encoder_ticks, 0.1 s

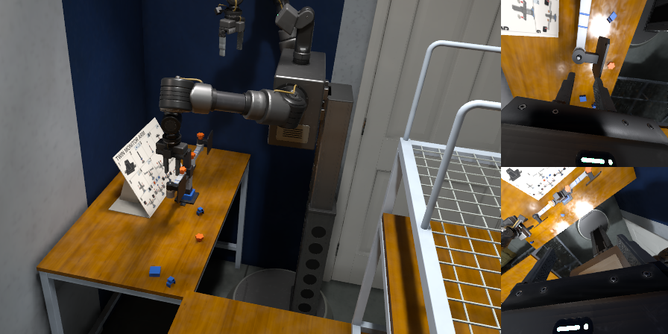R joints 159 15 -105 112 -62 63 -141, 330 -80 1481, 0 0 -100, -40 -92 0, 110. L joints 105 29 -123 112 -62 3 -108, 484 226 1077, 0 0 -100, -99 15 0, 34. Torso joints 914. Base. Camera 34 1718 2013, 9 -86 -50, -99 -14 7
3860,2215,857,3324,1345,2763,446,110,3239,2376,653,3321,1343,2078,816,34,914,0,0,2048

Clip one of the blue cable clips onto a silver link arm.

3860,2214,857,3323,1345,2763,446,110,3234,2486,625,3354,1345,2042,903,34,915,0,0,2048
